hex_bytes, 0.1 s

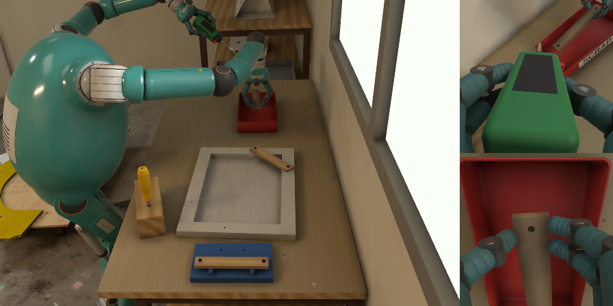R 62 776 1611, -1 100 0, -100 -1 0, 27, tips 0 -26 145, 12 17 146, -12 18 147. L -115 575 1881, 76 57 -32, -59 38 -71, 35, tips 0 26 144, 12 -26 146, -12 -26 146. Base. Camera 870, -3 52 85, 100 5 0

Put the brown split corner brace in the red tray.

800800800800800800E77800800800800800800800800800800800800800800800D6B8008008008008008008008008007FC7FA800
